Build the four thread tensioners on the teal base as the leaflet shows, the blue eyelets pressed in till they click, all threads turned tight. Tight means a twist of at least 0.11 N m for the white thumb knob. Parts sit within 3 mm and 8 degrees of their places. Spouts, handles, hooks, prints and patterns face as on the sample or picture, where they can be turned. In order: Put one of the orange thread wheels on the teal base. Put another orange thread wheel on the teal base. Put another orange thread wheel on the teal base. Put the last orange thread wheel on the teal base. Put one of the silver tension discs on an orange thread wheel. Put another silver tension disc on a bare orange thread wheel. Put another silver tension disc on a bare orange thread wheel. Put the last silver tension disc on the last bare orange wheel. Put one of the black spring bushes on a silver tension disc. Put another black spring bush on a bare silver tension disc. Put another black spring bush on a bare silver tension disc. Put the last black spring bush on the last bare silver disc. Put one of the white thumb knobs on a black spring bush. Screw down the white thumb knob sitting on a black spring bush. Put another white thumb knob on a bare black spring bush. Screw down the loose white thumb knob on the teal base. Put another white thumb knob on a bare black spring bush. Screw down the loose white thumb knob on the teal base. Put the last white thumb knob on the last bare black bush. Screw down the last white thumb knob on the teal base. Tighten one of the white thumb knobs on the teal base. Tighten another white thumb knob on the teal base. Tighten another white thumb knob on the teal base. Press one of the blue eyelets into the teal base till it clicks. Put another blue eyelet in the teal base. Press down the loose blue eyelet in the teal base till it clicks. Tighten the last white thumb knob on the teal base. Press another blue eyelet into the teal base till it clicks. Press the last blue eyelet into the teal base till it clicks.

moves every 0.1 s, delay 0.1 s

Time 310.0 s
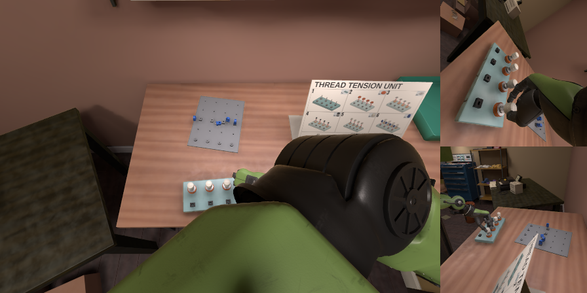C562 R525677308512593536406500533013t514532624i526562625m503559624r490542558e597600248 E460562

R500499502491515504500
R500499502491515504500t507539479m502483491r500501499
R500499502492515504500
R500500502492515505500
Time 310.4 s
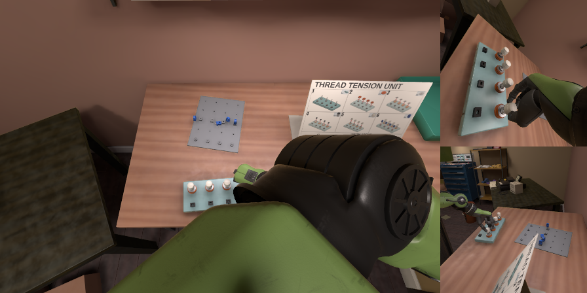C562 R525677308513597521415500553014t512532624i528561625m508560624r490543556e597601250 E460562

R500500500492515506500
R501500499492515506500t509541478m497483492
R501500499492515506500
R502500498492515507500t512541478
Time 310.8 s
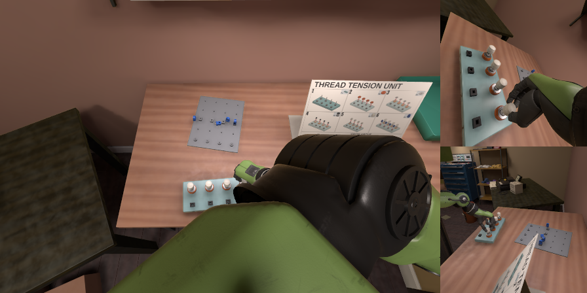C562 R525677309508599509427499568013t510531623i527559625m509560624r490543556e597601253 E460562

R503500498492514508500
R503501499492514509500t516540478
R503501499492513510500t517540478i493481491m496481491
R503501498493512511500
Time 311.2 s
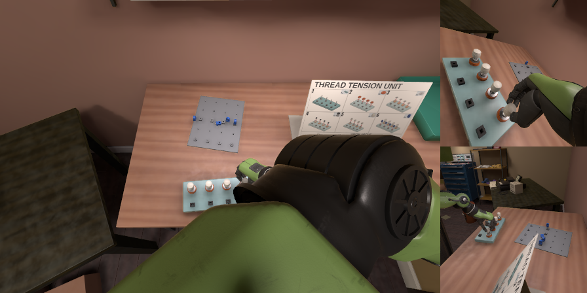C562 R525677309493600497445499584012t507533622i526559625m510561624r490543556e600598257 E460562

R503501499492511512500t520539478m495480490
R503501498492510512500
R503501498494507510500
Rt522538478m494479489
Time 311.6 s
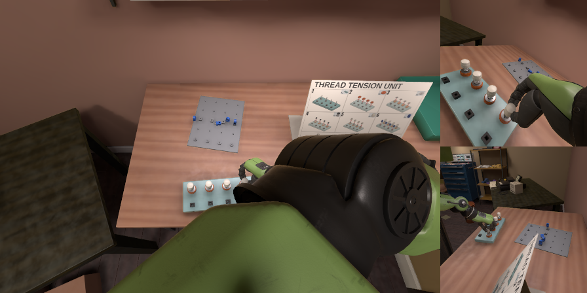C562 R525677309477597489456500590011t506534622i523561625m511561624r490543556e602594260 E460562

R500501497499501502500
hold
Ri497477490
Rt513520493i499488496m498489495
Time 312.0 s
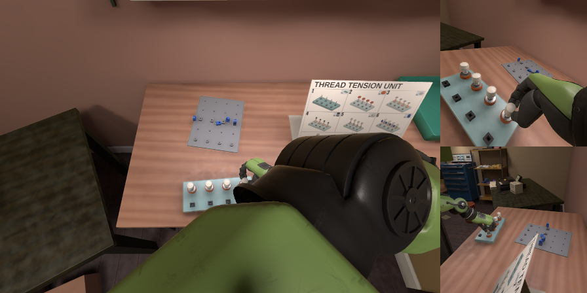C562 R525677309474596488457500590011t506535621i521562625m508561625r490543556e603593261 E460562

Rt500499500i501499500m501500500
Rt500499500i503501500m501502500
Rt500498500i501502500m501504500
Rt501497500i500503500m501504500
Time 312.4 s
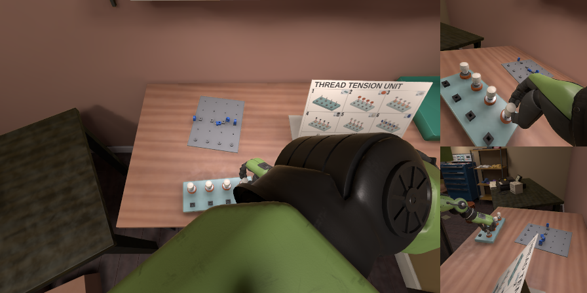C562 R526677308474596488458500591015t505533621i522564626m508563625r490543556e604593261 E460562

Rt504491501i500507499m500508500r500499502
Rt508489502i501507499m499509500r500499505
Rt507492502i501504500m499505500r500497506
Rt505497502m499501501r500498506
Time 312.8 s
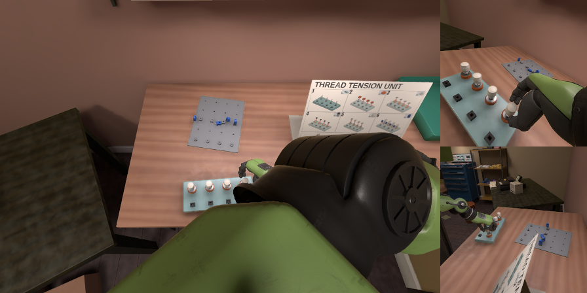C562 R526677308474596488458500591034t512523623i523571625m508572625r490541560e604593261 E460562

Rr500499505
Rm499499500
Rt501501500
R500497500500499500500
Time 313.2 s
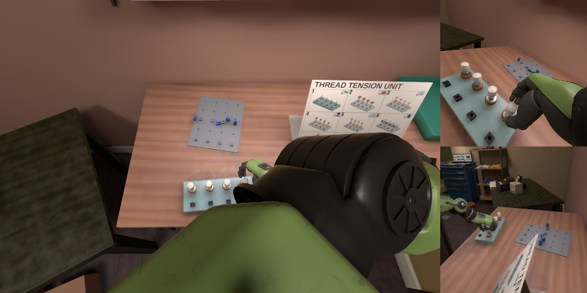C562 R526677308474596488458500591033t514523624i523571625m507571625r490540565e604593261 E460562

R500493500500497500500t501500500r500500501
R498485504500493500500
R495476511500489500500
R490474519
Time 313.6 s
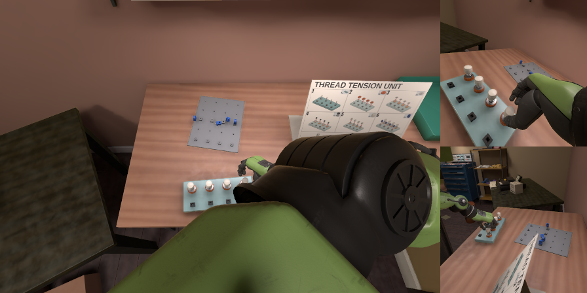C562 R525671310475596486449500586033t515523624i523571625m506571625r490540566e607586273 E460562

R486478526500505500500
R486484526500514500500
R489487520500517500500
R491490516500518500500
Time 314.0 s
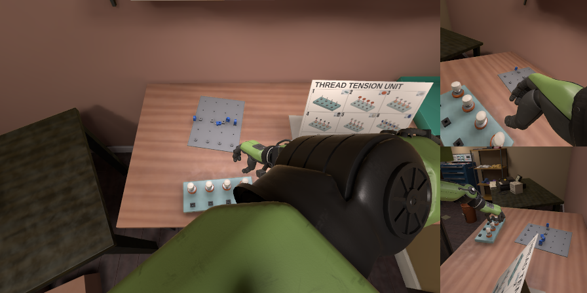C562 R520663321474596489462500593033t515523624i523571625m506571625r490540566e606585282 E460562

R491492516501519500500
R491493517501519500500
R490492518500518500500
R488490521500518500500
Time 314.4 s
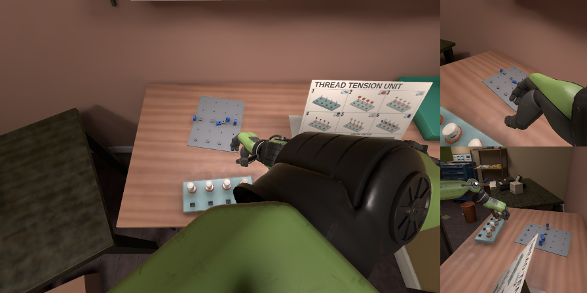C562 R516660327472596496486500599033t515523624i523571625m506571625r490540566e601595277 E460562

R486488524500518500500
R484486529500518500500
R482483536500517500500
R480481540500516500500
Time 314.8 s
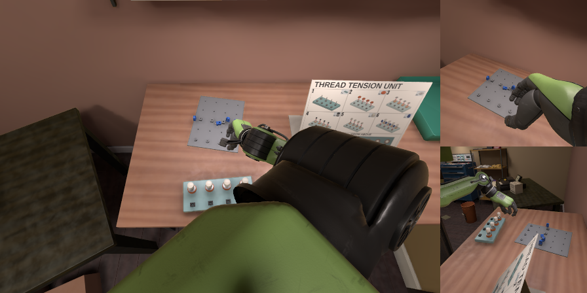C562 R509653341471596505517500599033t515523624i523571625m506571625r490540566e583615277 E460562

R479479542500513500500
R480480540500510500500
R483482536500507500500
R488486527501504500500
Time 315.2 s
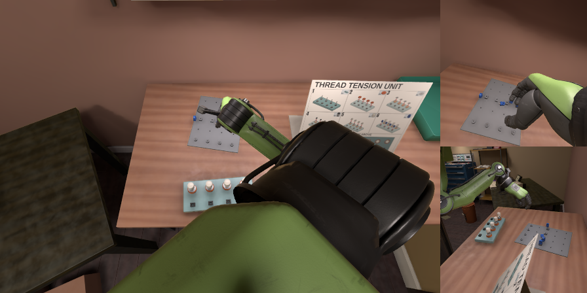C562 R500645358472596509532501595033t515523624i523571625m506571625r490540566e564624289 E460562

R493491517501502500500
R497495509
hold
hold
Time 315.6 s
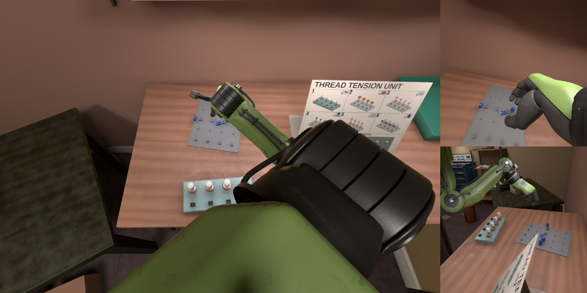C562 R498643363472596510534500594033t515523624i523571625m506571625r490540566e559624293 E460562

hold
hold
B500500498
B500500492
B500500483
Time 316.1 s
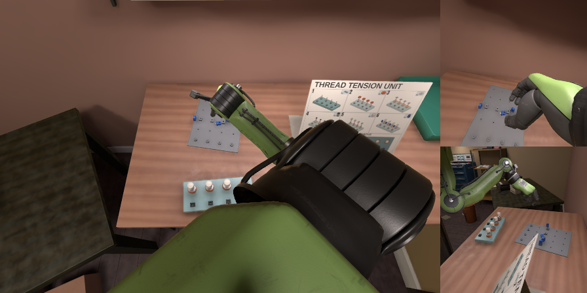C562 R498643363472596510534500594033t515523624i523571625m506571625r490540566e560624293 E460562

B500500474
R501500500 B500500466
B500500459
B500500451
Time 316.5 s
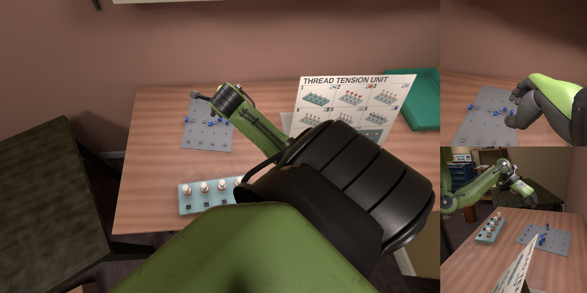C562 R499643363472596510534500594033t515523624i523571625m506571625r490540566e561624292 E460562

B500500445
R501500499500501500500 B500500438
B500500433
B500500428
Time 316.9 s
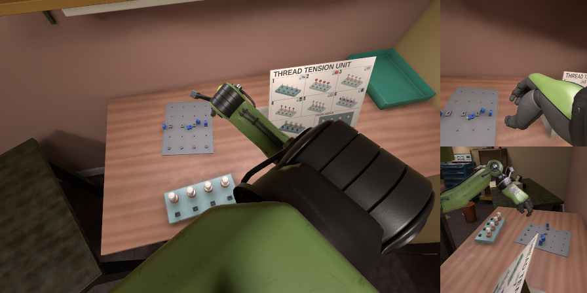C562 R499643363472596510535500594033t515523624i523571625m506571625r490540566e562624292 E460562

B500500425
B500500421
R500500500 B500500420
B500500418
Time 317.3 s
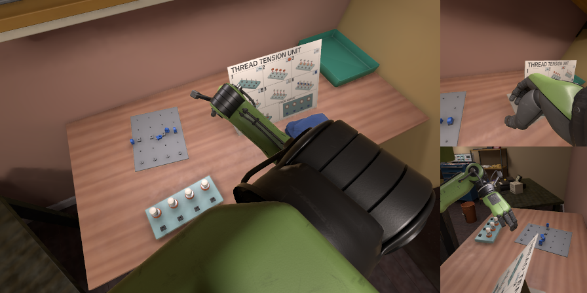C562 R499643363472596510535500594033t515523624i523571625m506571625r490540566e562624292 E460562

B500500418
B500500418
B500500421
B500500423
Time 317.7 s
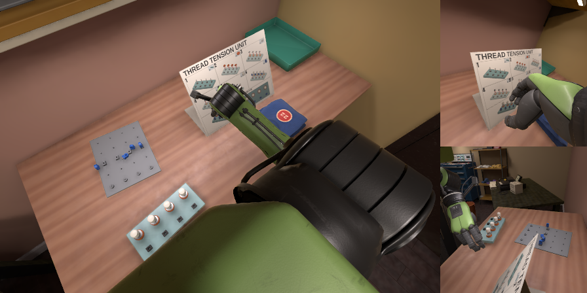C562 R499643363472596510535500594033t515523624i523571625m506571625r490540566e560624293 E460562

B500500426
B500500431
B500500436
B500500442
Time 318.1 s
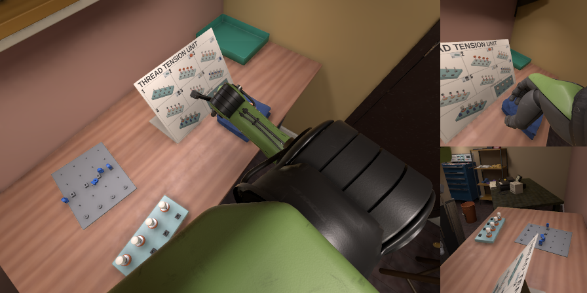C562 R499643363472596510535500594033t515523624i523571625m506571625r490540566e560624293 E460562

B500500448
R499499500 B500500456
B500500464
R499500500 B500500471
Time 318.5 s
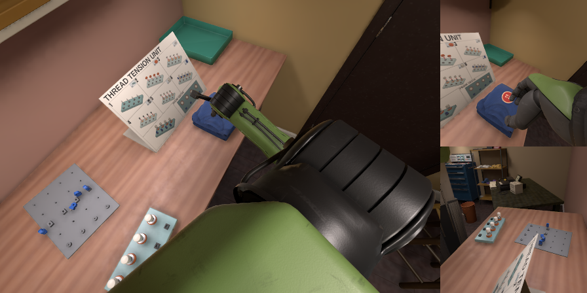C562 R499643363472596510535500594033t515523624i523571625m506571625r490540566e560624293 E460562

B500500479
R499500500500500500500 B500500488
B498500496
B490500500
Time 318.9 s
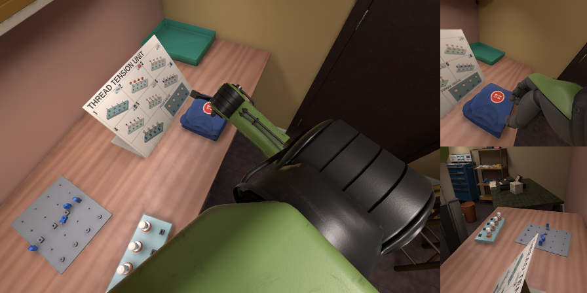C562 R498643363472596510535500594033t515523624i523571625m506571625r490540566e559624293 E460562

B477500501
B464500501
B452500500
B444500500
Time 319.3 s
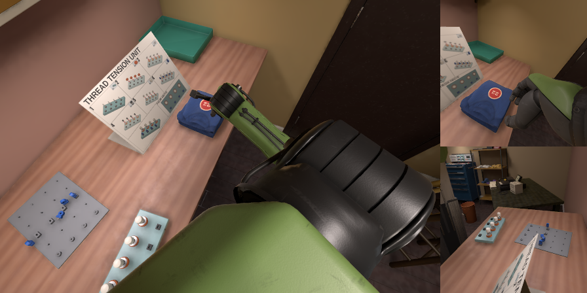C562 R499643363473596510535500594033t515523624i523571625m506571625r490540566e560624292 E460562

B440500500
B441500501
B445500501
B452500501
